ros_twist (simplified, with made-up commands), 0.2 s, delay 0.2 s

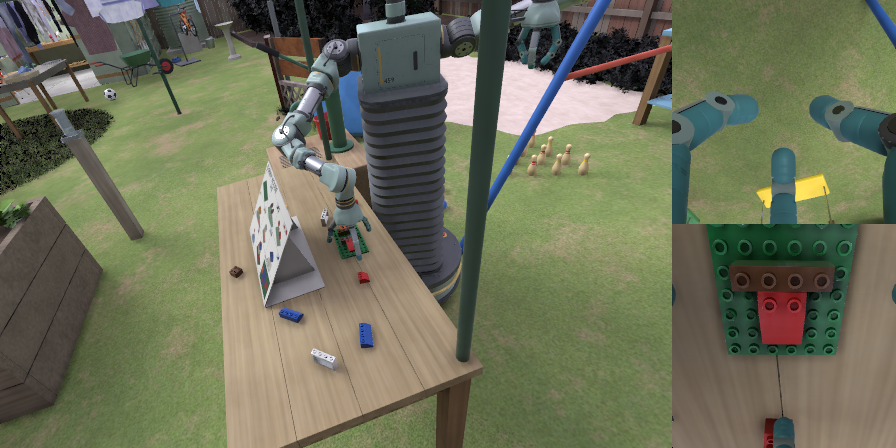R 520 -230 45, 0 0 -100, 26 96 0, 142, tips 0 -81 147, 70 40 147, -70 41 147. L 306 360 469, 0 0 -100, -88 -47 0, 40, tips 0 28 147, 24 -14 147, -24 -14 147. Base. Camera 1417 -140 802, -79 -12 -60, -2 99 -16

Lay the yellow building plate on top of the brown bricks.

right_twist: {linear: {x: -0.026, y: -0.013, z: 0.024}, angular: {x: 0.00, y: 0.00, z: 0.00}}
right_gripper: {position: 0.126}
right_thumb: {thumb_x: 0.000, thumb_y: 0.062, thumb_z: 0.004}
right_index: {index_x: -0.058, index_y: -0.030, index_z: 0.000}
right_middle: {middle_x: 0.051, middle_y: -0.029, middle_z: 0.001}
left_twist: {linear: {x: 0.000, y: 0.000, z: 0.000}, angular: {x: 0.00, y: 0.00, z: 0.00}}
left_gripper: {position: 0.040}
left_thumb: {thumb_x: 0.000, thumb_y: 0.000, thumb_z: 0.000}
left_index: {index_x: 0.000, index_y: 0.000, index_z: 0.000}
left_middle: {middle_x: 0.000, middle_y: 0.000, middle_z: 0.000}
cmd_vel: {linear: {x: 0.000, y: 0.000}, angular: {z: 0.00}}
